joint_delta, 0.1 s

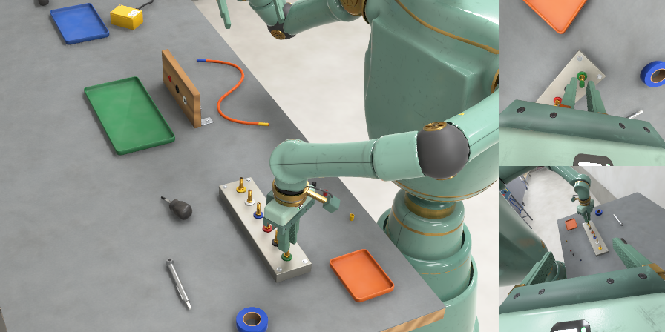R joints 9 49 49 128 -103 128 -72, 304 -329 343, 32 82 -48, 94 -35 2, 110. L joints 102 13 -118 85 -102 76 -25, 488 51 71, -1 0 -100, 95 31 -1, 19. Torso joints 353. Camera 1263 975 1238, -46 -63 -63, -81 58 1

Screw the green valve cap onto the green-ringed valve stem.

L490507516504480513774500
